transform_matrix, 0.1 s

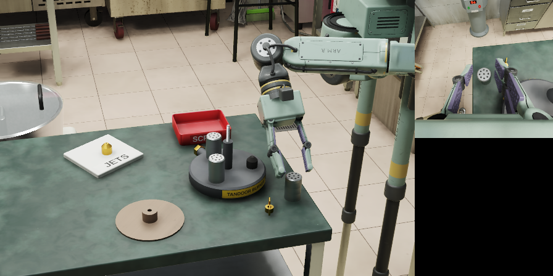R 459 416 76, -9 73 -68, 100 5 -8, 46. Base. Camera 784 1562 803, -11 -86 -49, -99 13 0
matrix: 0.023 0.995 -0.093 0.459 0.686 0.052 0.726 0.416 0.727 -0.081 -0.682 0.076; gripper: 0.046
base: 0.000 0.000 0.000

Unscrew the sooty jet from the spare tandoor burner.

matrix: 0.392 0.916 -0.080 0.466 0.700 -0.241 0.672 0.410 0.597 -0.320 -0.736 0.094
